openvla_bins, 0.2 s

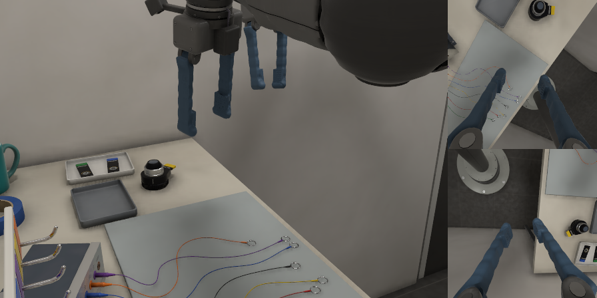R 92 -138 927, 5 99 13, -80 12 -59, 41. L -29 -53 710, -6 84 55, 66 -38 65, 64. Camera 415, -3 -93 -38

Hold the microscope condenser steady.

108 136 133 120 155 135 84 115 131 144 136 145 140 132
